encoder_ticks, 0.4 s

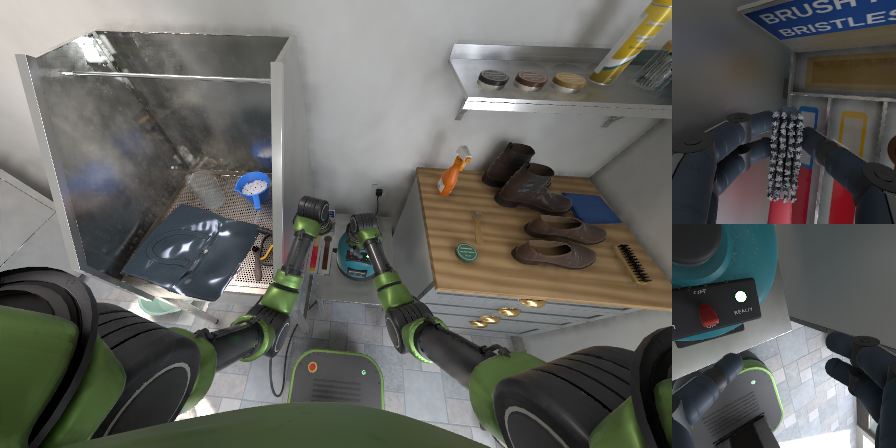R joints -20 19 73 9 -85 117, 551 -96 800, -4 -48 -87, -12 -87 49, 65, tips 0 -42 145, 12 41 146, -12 40 146. L joints -15 12 100 5 -97 95, 582 165 916, 30 52 -80, 0 -84 -54, 16, tips 0 19 145, 12 -14 146, -12 -14 145. Torso joints 660. Base. Head 5 55. Camera 106 7 1655, 57 5 -82, 9 -100 0
1819,2261,2877,2152,1077,3376,65,0,-42,145,12,41,146,-12,40,146,1882,2184,3184,2102,948,3133,16,0,19,145,12,-14,146,-12,-14,145,660,0,0,2048,2104,2673

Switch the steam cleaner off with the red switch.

1840,2270,2866,2198,1089,3386,66,0,-42,145,12,41,146,-12,41,146,1882,2184,3185,2102,948,3133,2,0,-1,137,12,1,140,-12,1,139,660,0,0,2048,2103,2674
